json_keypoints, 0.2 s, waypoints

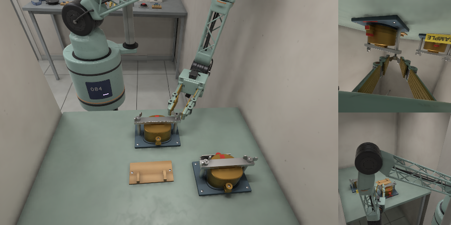R 567 291 126, 78 -63 1, 63 78 0, 41. Base. Camera 1052 67 625, -67 26 -69, 31 95 6
{"arm": {"points": [473.3, 366.3, 125.2, 547.7, 267.3, 126.0, 585.8, 314.7, 125.8]}, "base": [0.0, 0.0, 0.000]}

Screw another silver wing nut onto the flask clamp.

{"arm": {"points": [473.4, 366.4, 118.4, 551.3, 271.8, 119.2, 582.4, 310.3, 119.3]}, "base": [-0.1, -0.5, -0.001]}
